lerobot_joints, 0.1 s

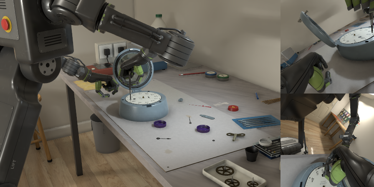R joints 49 49 -66 102 105 -71 -76, 364 -136 130, -2 12 -99, -41 90 12, 0, tips 17 35 107, 19 53 108, 7 45 63, -10 43 56, -22 41 51. L joints 49 40 -97 98 -13 -25 93, 449 45 25, 16 -34 -93, -83 47 -31, 3, tips 17 -34 107, 18 -60 107, 6 -43 74, -10 -40 66, -21 -39 59. Torso joints 472. Base. Camera -638 -989 554, 74 59 -33, 61 -79 -4
{"right_j1.pos": 48.9, "right_j2.pos": 49.3, "right_j3.pos": -65.5, "right_j4.pos": 101.5, "right_j5.pos": 104.9, "right_j6.pos": -71.1, "right_j7.pos": -76.2, "right_grip.pos": 0, "right_thumb_x.pos": 17.0, "right_thumb_y.pos": 35.4, "right_thumb_z.pos": 106.7, "right_index_x.pos": 19.0, "right_index_y.pos": 52.5, "right_index_z.pos": 108.2, "right_middle_x.pos": 6.6, "right_middle_y.pos": 44.7, "right_middle_z.pos": 62.8, "right_ring_x.pos": -10.4, "right_ring_y.pos": 42.8, "right_ring_z.pos": 56.1, "right_little_x.pos": -21.7, "right_little_y.pos": 41.5, "right_little_z.pos": 51.1, "left_j1.pos": 49.2, "left_j2.pos": 40.3, "left_j3.pos": -96.6, "left_j4.pos": 98.4, "left_j5.pos": -13.4, "left_j6.pos": -25.2, "left_j7.pos": 92.6, "left_grip.pos": 3, "left_thumb_x.pos": 17.4, "left_thumb_y.pos": -33.9, "left_thumb_z.pos": 106.6, "left_index_x.pos": 18.3, "left_index_y.pos": -59.7, "left_index_z.pos": 107.4, "left_middle_x.pos": 6.1, "left_middle_y.pos": -43.4, "left_middle_z.pos": 74.2, "left_ring_x.pos": -10.0, "left_ring_y.pos": -40.2, "left_ring_z.pos": 66.2, "left_little_x.pos": -21.4, "left_little_y.pos": -39.3, "left_little_z.pos": 59.4, "t1.pos": 471.6, "forward.pos": 0.0, "left.pos": 0.0, "turn_left.pos": 0.0}

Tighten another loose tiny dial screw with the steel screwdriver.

{"right_j1.pos": 55.4, "right_j2.pos": 40.0, "right_j3.pos": -70.1, "right_j4.pos": 91.5, "right_j5.pos": 107.6, "right_j6.pos": -89.4, "right_j7.pos": -95.9, "right_grip.pos": 0, "right_thumb_x.pos": 18.9, "right_thumb_y.pos": 48.4, "right_thumb_z.pos": 99.9, "right_index_x.pos": 21.9, "right_index_y.pos": 39.6, "right_index_z.pos": 99.3, "right_middle_x.pos": 6.6, "right_middle_y.pos": 44.8, "right_middle_z.pos": 62.8, "right_ring_x.pos": -10.6, "right_ring_y.pos": 43.0, "right_ring_z.pos": 55.8, "right_little_x.pos": -21.2, "right_little_y.pos": 41.2, "right_little_z.pos": 51.7, "left_j1.pos": 49.2, "left_j2.pos": 40.3, "left_j3.pos": -96.5, "left_j4.pos": 98.5, "left_j5.pos": -13.4, "left_j6.pos": -25.2, "left_j7.pos": 92.6, "left_grip.pos": 3, "left_thumb_x.pos": 17.3, "left_thumb_y.pos": -33.7, "left_thumb_z.pos": 106.7, "left_index_x.pos": 18.2, "left_index_y.pos": -59.8, "left_index_z.pos": 107.5, "left_middle_x.pos": 6.0, "left_middle_y.pos": -43.3, "left_middle_z.pos": 73.4, "left_ring_x.pos": -10.0, "left_ring_y.pos": -40.2, "left_ring_z.pos": 66.2, "left_little_x.pos": -21.1, "left_little_y.pos": -39.3, "left_little_z.pos": 59.5, "t1.pos": 471.6, "forward.pos": 0.1, "left.pos": 0.0, "turn_left.pos": 0.0}
